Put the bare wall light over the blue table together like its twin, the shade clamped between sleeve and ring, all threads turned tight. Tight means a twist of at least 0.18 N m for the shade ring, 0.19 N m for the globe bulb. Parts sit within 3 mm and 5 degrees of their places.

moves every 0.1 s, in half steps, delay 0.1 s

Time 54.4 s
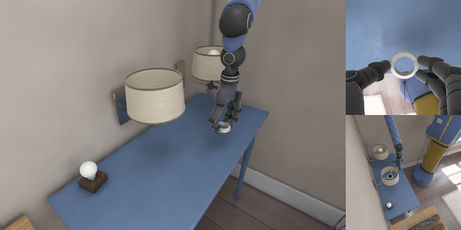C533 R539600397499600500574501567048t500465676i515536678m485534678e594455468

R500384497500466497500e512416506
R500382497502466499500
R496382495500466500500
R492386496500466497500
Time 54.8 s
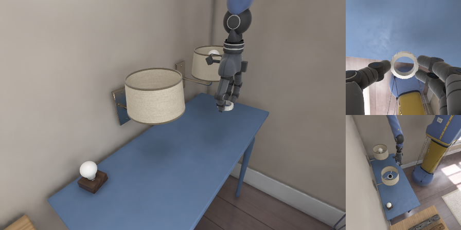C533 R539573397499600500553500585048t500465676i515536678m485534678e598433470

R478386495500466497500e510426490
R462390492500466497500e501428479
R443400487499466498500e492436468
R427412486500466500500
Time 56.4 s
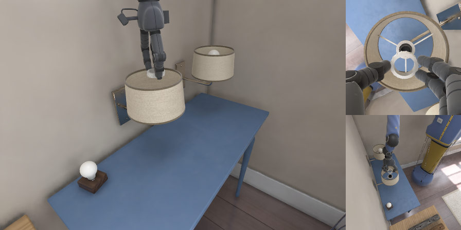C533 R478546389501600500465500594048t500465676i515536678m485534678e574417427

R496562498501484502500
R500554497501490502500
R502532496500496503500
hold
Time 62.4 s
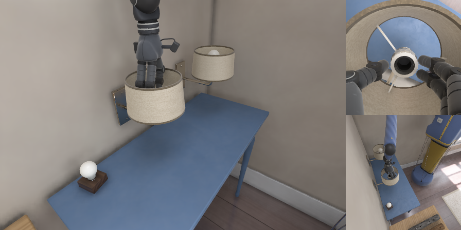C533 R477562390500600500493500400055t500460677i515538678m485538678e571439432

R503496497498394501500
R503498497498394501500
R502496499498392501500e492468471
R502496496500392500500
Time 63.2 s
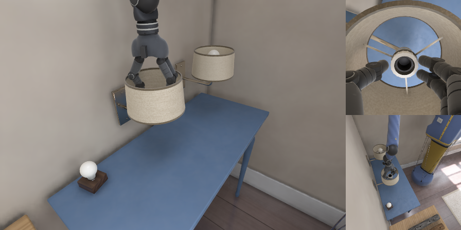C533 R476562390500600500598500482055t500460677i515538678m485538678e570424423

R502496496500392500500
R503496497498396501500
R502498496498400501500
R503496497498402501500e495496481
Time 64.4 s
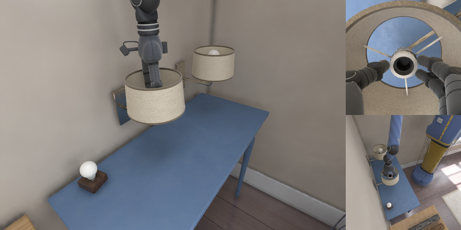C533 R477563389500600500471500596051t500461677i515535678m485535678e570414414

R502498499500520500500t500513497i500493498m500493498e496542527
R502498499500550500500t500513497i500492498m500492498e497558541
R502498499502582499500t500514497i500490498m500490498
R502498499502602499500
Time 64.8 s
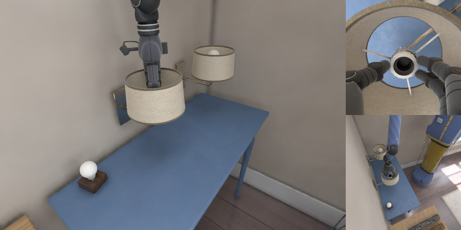C533 R477563389500600499503501600048t500463676i515534678m485534677e570422422

R502498499503612500500
R502498499503614500500
R500498500502612499500
R500498500502612499500
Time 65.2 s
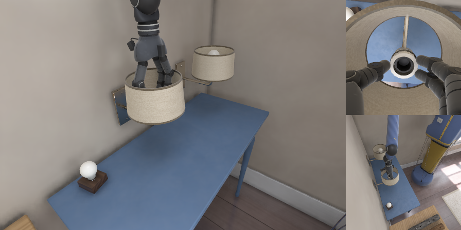C533 R477563389500600500568500574048t500463676i515534678m485534678e571429427

R502498499502610499500
R502498499502606499500e498542507
R502498499502598499500e496528498
R502498499502590499500
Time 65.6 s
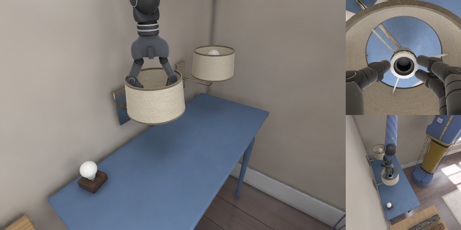C533 R476563390500600500600500496048t500464676i515534678m485534678e571439432

R502498499502590499500
R502498499502598499500
R503498500502604499500
R502498499502606499500e498538504
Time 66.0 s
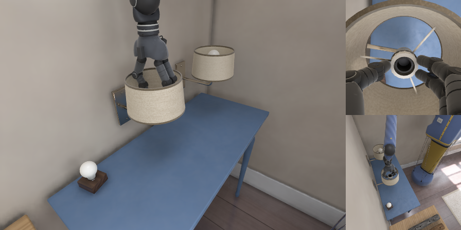C533 R476563390500600500580500440048t500464676i515534678m485535678e572444434

R502498499500606500500
R503498497500604500500
R503498497502602499500
R503498497502602499500
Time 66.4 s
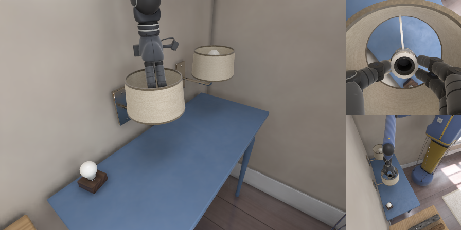C533 R477563390499600500516500401048t500465676i515535678m485535678e572451436

R502498496500602500500e496528495
R500498497500602500500
R500498497500602500500
R500498497500602500500
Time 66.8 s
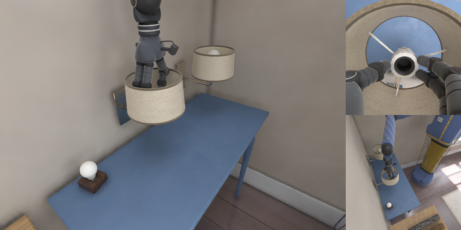C533 R477563390500600500437500422048t500465676i515535678m485535678e573458437

R500498497500602500500
R500498497502600499500e497518490
R500498497502600499500e497508490
R500498497500598500500e494506492
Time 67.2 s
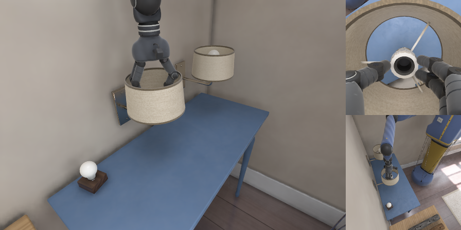C533 R477563389500600500401500484048t500464676i515535678m485535678e573462437

R500498497500598500500e498504494
R502498499500596500500t500511497i500491498m500492498e495500494
R500498497503584500500t500505499i500497499m500497499e497492490
R500498497503566500500t500499500i500501500m500501500e496480488
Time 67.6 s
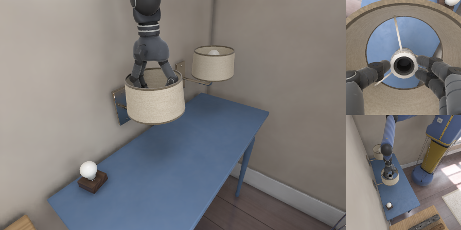C533 R477563389500600500413500549048t500463676i515534678m485534678e573461437

R502498499500540500500t500499500i500503500m500502500e492480491
R502498499500516500500t500498500i500504500m500504500
Rm500503500
hold
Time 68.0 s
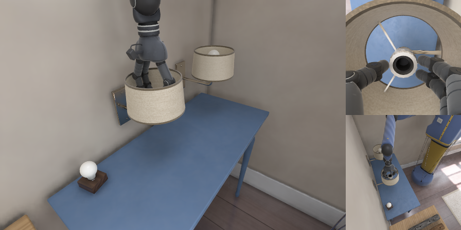C533 R477564390500600500424500565055t500460677i515538678m485537678e572458437

hold
hold
R502496496
R502496496
hold
R502496496
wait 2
R502496496500478500500e496488488
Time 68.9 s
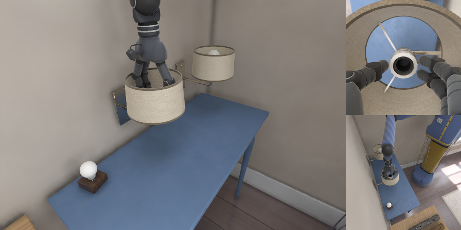C533 R477563389500600500423500564055t500460677i515538678m485538678e572458436

R503496497500452500500
R503494497498426501500
R504498499498408501500
R502492499498398501500e495468491
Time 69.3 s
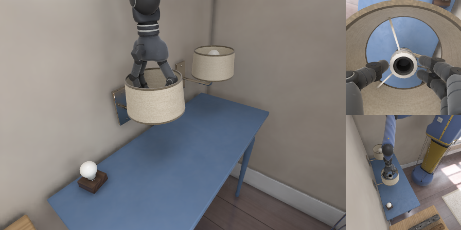C533 R477563389500600500407500538055t500460677i515538678m485538678e572455436

R502492499500396500500e493462485
R500492497501394502500e492470481
R500494497500394500500e493472482
R502498499500394500500
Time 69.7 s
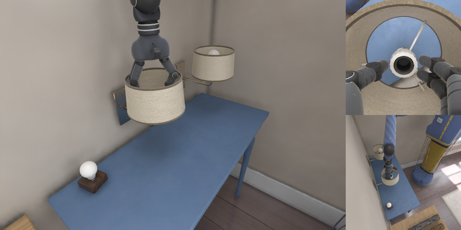C533 R477563389500600500407500464055t500460677i515538678m485538678e572447435

R502496499498396501500
R503496497498396501500e493474482
R502496499500394500500
R502496496500392500500e492464471
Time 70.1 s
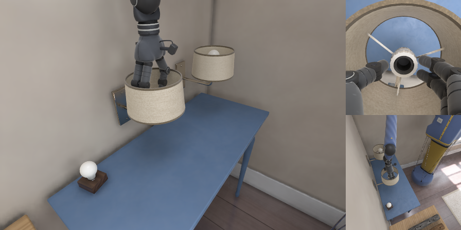C533 R477562390500600500467500406055t500460677i515538678m485538678e571438432

R502498496500392500500
R500496497498390501500
R500496497498390501500e492466468
R502496499498390501500
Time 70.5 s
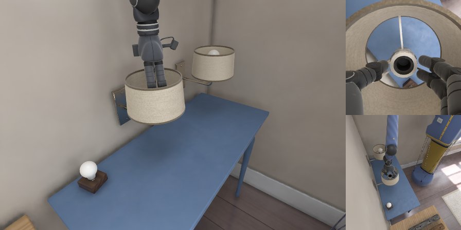C533 R477563389500600500544500410055t500460677i515538678m485538678e570429427

R502496496501390502500
R502496496500388503500
R502496496498388501500
R502496499500390500500e493468457
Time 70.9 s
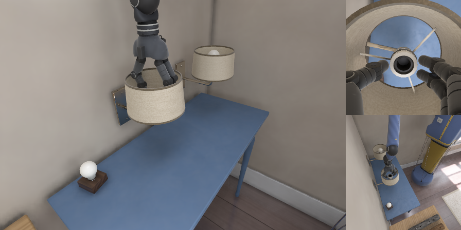C533 R476563390500600500596500470055t500460677i515538678m485538678e570421421

R502498496500390500500
R502496496498392501500
R503496497498398501500e498490481
R503496497498402501500e497504493
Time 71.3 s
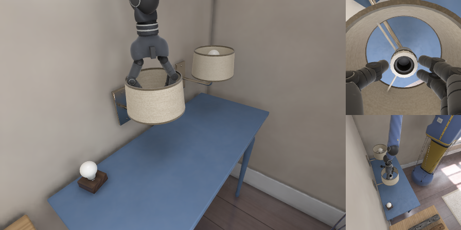C533 R476563389500600500592500539055t500460677i515538678m485538678e569415414

R503498497500404500500e496514498
R503498497500404500500e496514498
R502498496500404500500e496514498
R502498496500404500500e496512498
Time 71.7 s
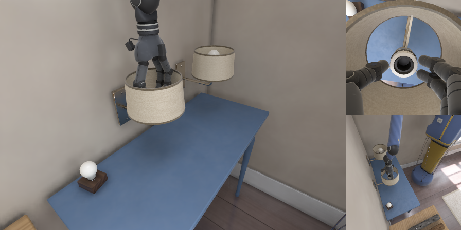C533 R477563389500600500544500590055t500460677i515538678m485538678e570414413

R502500496498412501500t500505500i500495500m500496500e496512498
R503500497498426501500e496512498
R503500500500448500500t500505500e494518499
R502498499500472500500t500502500i500499500m500499500
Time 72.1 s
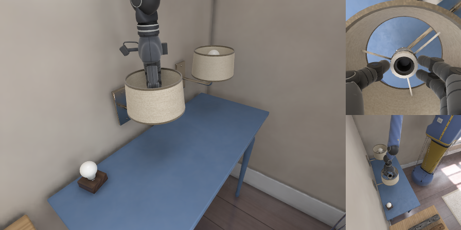C533 R477563389500600500478500598050t500463677i515535678m485535678e570414414

R503498497500502500500t500507498i500496499m500496499e496528514
R502498496501532502500t500512497i500492498m500493499e499548537
R500500497500562500500t500513497i500491498m500491499e497566544
R500498500502590499500t500512497i500489498m500490498
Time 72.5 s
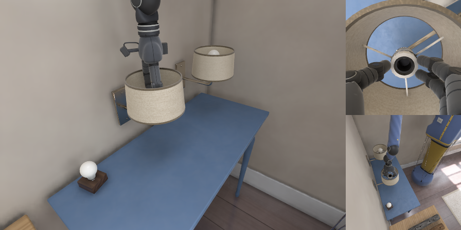C533 R477563389500600500481500598047t500465676i515535678m485535678e570418418

R502498499502608499500t500513497m500490498
R500498497502614499500
R500498497502614499500
R500498497502612499500
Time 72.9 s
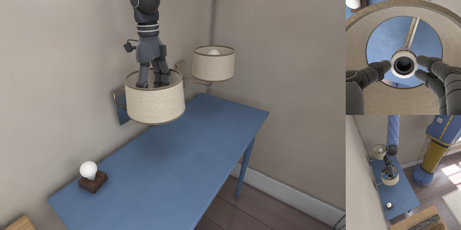C533 R476563389500600500559500581046t500465676i515534678m485534678e570431427

R502498499503610500500
R502498499503608500500
R502498499500604500500t500512497i500491498m500491498e497532503
R503498497500596500500
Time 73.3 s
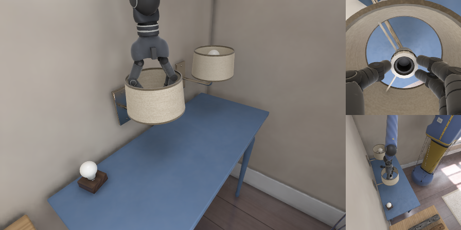C533 R476563389500600500599500515046t500465676i515534678m485534678e571438432

R503498497502588499500t500511497
R503498497502592499500m500492498
R503498497502600499500
R503498497500606500500t500512497m500491498e498540504
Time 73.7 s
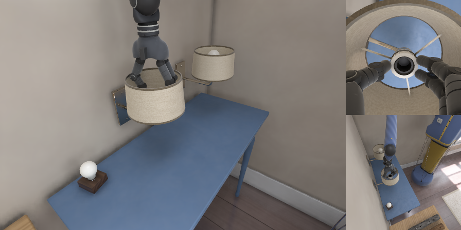C533 R476563390500600500586500449046t500465676i515534678m485534678e572445434

R503498497500606500500
R503498497500606500500
R503498497502604499500
R502498496500602497500
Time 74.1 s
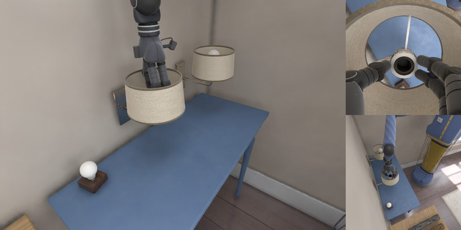C533 R477564390499600500526500403046t500465676i515534678m485534678e572452436

R502498496500602500500e497530497
R502498496500602500500
R502498496500602500500
R502498496500602500500
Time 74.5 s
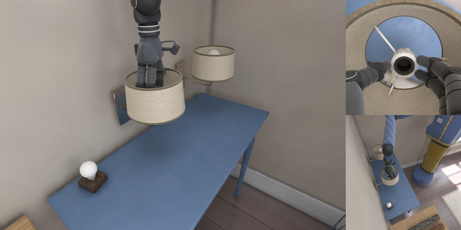C533 R477564390500600500454500411046t500465676i515534678m485534678e573458437

R502498496500600500500e495526494
R502498496500600500500
R502498496500600500500e497520493
R500498497500600500500e497512493
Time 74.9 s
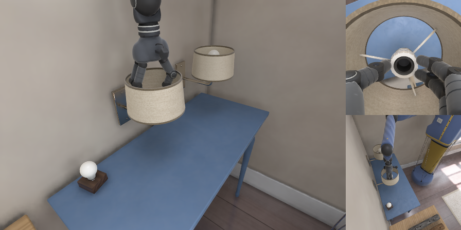C533 R477564389500600500406500465046t500465676i515534678m485534678e573462437

R500498497502598499500e496506488
R502498496502598499500e497506490
R500498497500592500500t500508498i500494499m500495499e498498494
R500498497501578502500t500502500i500499500m500499500e498484494
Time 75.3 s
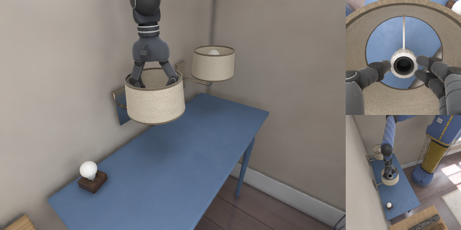C533 R477564389500600500407500535046t500465676i515533678m485534678e573462437

R502498496501558502500t500499500i500501500m500501500e494480492
R502498496500530500500t500498500i500503500m500503500
Rt500497500i500504500m500503500
Ri500503500
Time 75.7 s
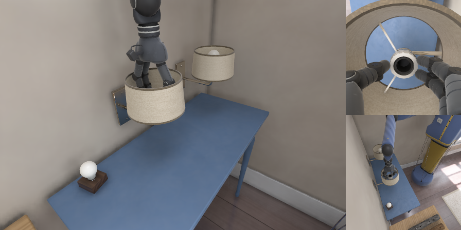C533 R477564389500600500424500565051t500462677i515535678m485536678e572459437

hold
R503496497500492500500i500501500m500501500e495492491
R503496497500472500500i500501500m500501500e493478488
R503496497501448502500
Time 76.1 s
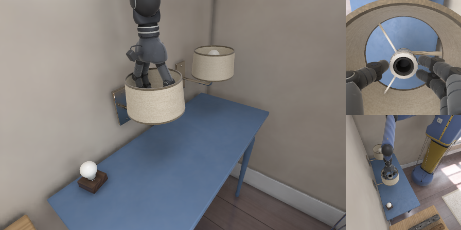C533 R477564389500600500421500562054t500460677i515538678m485537678e572456436

R503496497501422502500m500501500
R502494499500406500500
R502492499500398500500e494472489
R502494499498396501500e496466488
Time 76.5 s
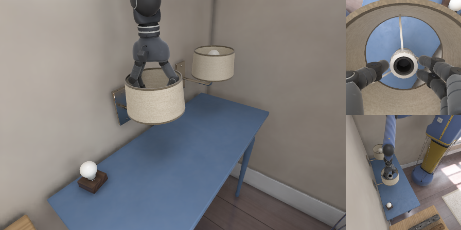C533 R477564389500600500400500508055t500460677i515538678m485538678e572451436

R502494499498394501500
R502494499500394500500
R502496499500394500500
R503498497500394500500e491470476
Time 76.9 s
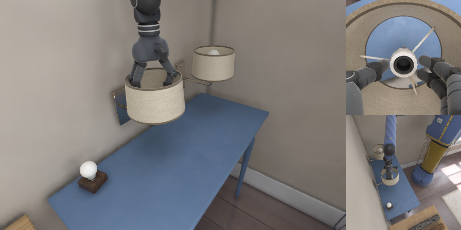C533 R477563389500600500423500436055t500460677i515538678m485538678e572444434

R500496497500394500500
R500494497500394500500
R502498499498394501500
R502498499498392501500e493468475
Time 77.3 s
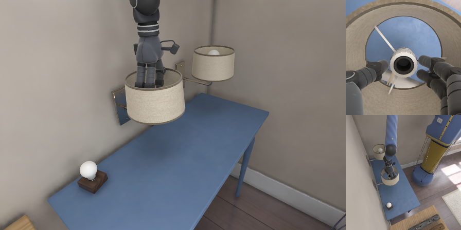C533 R477563390500600500490500401055t500460677i515538678m485538678e571436431

R503496497500390500500
R501494494501388502500
R502498496498388501500e494466467
R502496499498390501500
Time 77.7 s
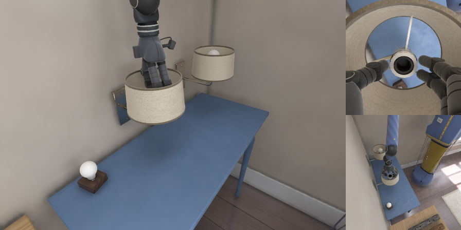C533 R477563389500600500556500417055t500460677i515538678m485538678e570430427

R500494497500390500500
R503496497500390500500
R502496496498388501500
R503498497498388501500
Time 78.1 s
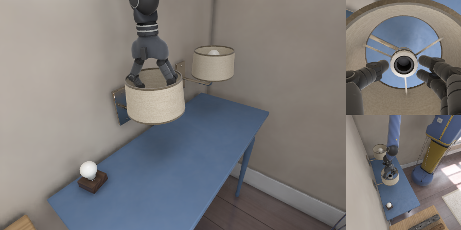C533 R476563389501600500600499494055t500460677i515538678m485538678e570419418

R502496496500394503500
R503496495498400501500e495492478
R502496496498402501500e495508494
R503498500500404500500e494516499
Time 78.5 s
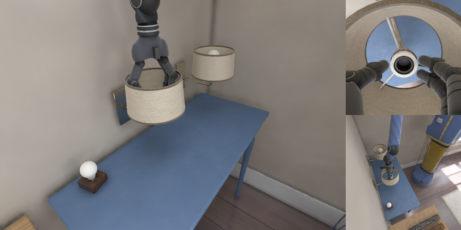C533 R476563389500600500582500558055t500460677i515538678m485538678e569414413

R503498500500404500500e496514498
R503498497500404500500e495514497
R502500496498404501500t500502500i500498500m500499500e495514497
R502500496498414501500t500505500i500495500m500496500e495512497
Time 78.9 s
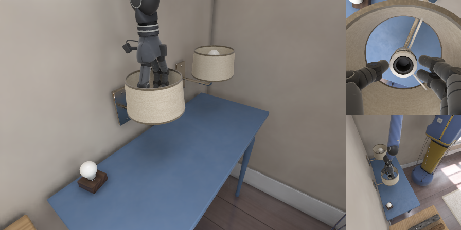C533 R477563389500600500516500599055t500460677i515538678m485538678e569415414

R503500497500430500500e495514497
R503500497500454500500t500499500i500495500m500496500e494518499
R503500497500476500500t500501500i500499500m500500501e495520504
R502500499500508500500t500508498i500495499m500496499e497534518
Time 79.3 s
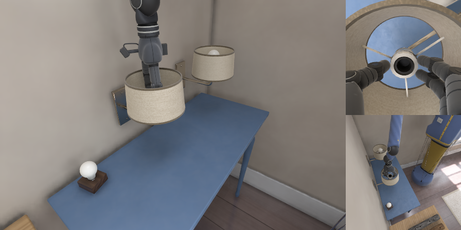C533 R477564389500600500472500596051t500462677i515535678m485535678e569415414

R502498496500538500500t500515497i500491498m500492499e495556535
R500498497500566500500t500518495i500488497m500488497e498582555
R500498497500586500500t500516496e499598560
R502498499502596499500t500516496i500486497m500487497
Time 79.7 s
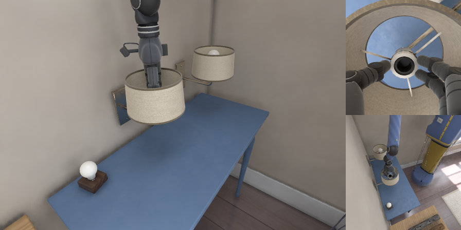C533 R477564389500600500495500600048t500465676i515535678m485535678e570423422

R502498499502600499500
R500498497502600499500
R502498499502600499500
R502498499502596499500
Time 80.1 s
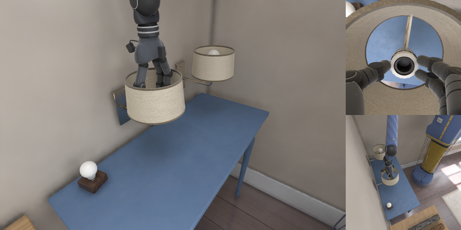C533 R476564389500600500561500579047t500465676i515535678m485534678e571436430

R502498499502590499500e496530498
R502498499502590499500
R503498497502594499500
R503498497502596499500
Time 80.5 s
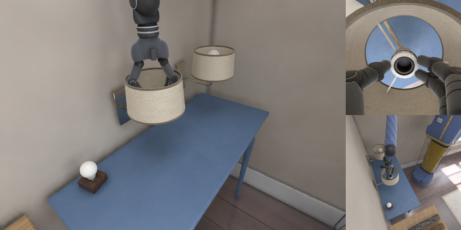C533 R476564389500600500599500514047t500464676i515535678m485534678e571444433

R503498497502596499500
R503498497502592499500e496520495
R503498497500582500500e494490487
R503498497502574499500e492482481
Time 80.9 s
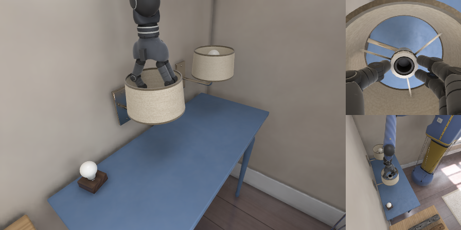C533 R476564390500600500586500449047t500464676i515535678m485534678e572446434

R503498497502572499500
R502498496500572500500e495504491
R503498497499572498500
R503498497499558498500
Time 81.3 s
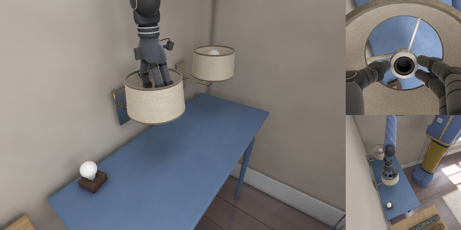C533 R477564390499600500554501416047t500464676i515535678m485534678e571445434

R502498496500530500500e495510491
R502496496500510500500
hold
hold
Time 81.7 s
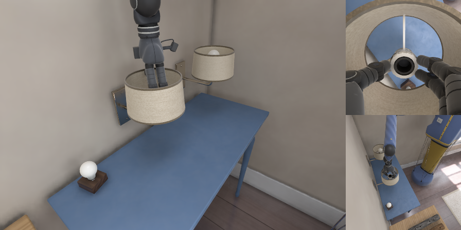C533 R477564390500600500531500405047t500464677i515534678m485534678e571445434

R502498496500506500500t500509498i500493499m500493499
R502496496500510500500t500501500i500499500m500499500
R502494496500510500500t500499500i500501500m500501500
R502490496t500498500i500503500m500503500
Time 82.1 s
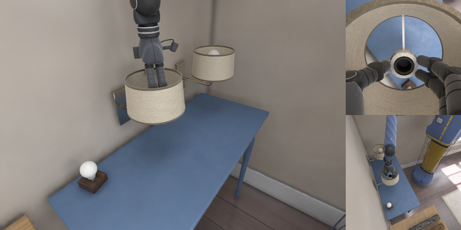C533 R477564390500600500528500404049t500463677i515535678m485535678e571445434

R503474497500496500500t500497500i500504500m500504500e497480490
R503460497500486500500m500503500e500458490
R502454496500476500500e499454486
R503460497500468500500t500497500i500504500m500503500
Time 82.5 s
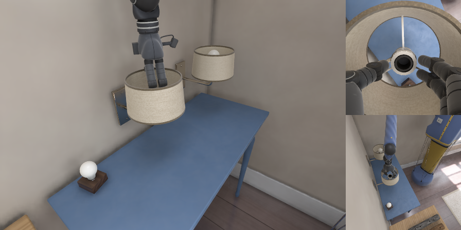C533 R477560389500600500531500405055t500460677i515538678m485538678e572440433

R502464499500464500500t500494500i500507500m500506500
R502464499500464500500m500506500
R500462497500464500500
R502462496500464500500
